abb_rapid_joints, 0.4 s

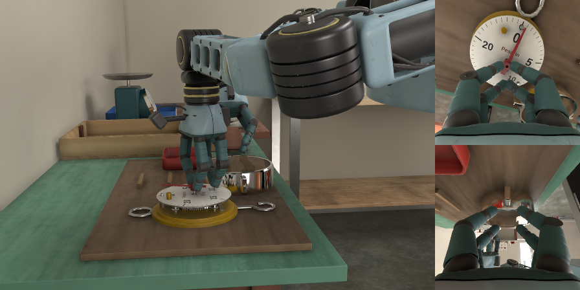R joints 98 85 -114 123 -63 56 23, 368 -208 82, -1 62 -79, -100 -2 0, 30, tips 19 -23 131, 19 23 131, -19 23 131, -19 -23 131. L joints 73 18 -81 94 -106 95 6, 441 8 65, 0 0 -100, 37 -93 0, 6, tips 19 10 130, 19 -12 130, -19 -6 130, -19 3 130. Torso joints 652. Base. Camera 472 781 290, -7 -98 -21, -100 7 -2
T_ROB_R: MoveAbsJ [97.9,84.7,-114.4,123.0,-62.8,55.6,22.6], vmax, fine, tool0;
T_ROB_R: g_MoveTo 30.1;
T_ROB_R: Set_thumb [18.5,-23.3,131.1];
T_ROB_R: Set_index [18.6,23.0,131.0];
T_ROB_R: Set_middle [-18.6,23.2,131.0];
T_ROB_R: Set_ring [-18.6,-22.7,131.2];
T_ROB_L: MoveAbsJ [73.3,17.6,-80.6,93.6,-105.6,95.2,5.5], vmax, fine, tool0;
T_ROB_L: g_MoveTo 6.1;
T_ROB_L: Set_thumb [18.5,10.2,129.6];
T_ROB_L: Set_index [18.6,-12.1,130.2];
T_ROB_L: Set_middle [-18.6,-6.3,130.2];
T_ROB_L: Set_ring [-18.6,3.1,130.0];
Set_torso [652.1];
Set_base [0.0,0.0,0.0];

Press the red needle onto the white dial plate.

T_ROB_R: Set_thumb [18.5,-23.4,131.1];
T_ROB_R: Set_index [18.6,22.9,130.5];
T_ROB_R: Set_middle [-18.6,22.6,130.9];
T_ROB_R: Set_ring [-18.6,-22.8,131.2];
T_ROB_L: MoveAbsJ [73.1,17.6,-80.8,93.5,-105.9,94.8,5.5], vmax, fine, tool0;
T_ROB_L: g_MoveTo 0.0;
T_ROB_L: Set_thumb [19.2,-11.9,117.5];
T_ROB_L: Set_index [17.6,23.8,105.2];
T_ROB_L: Set_middle [-18.6,27.3,105.5];
T_ROB_L: Set_ring [-18.6,-30.3,103.4];
Set_base [-0.2,-0.1,0.0];
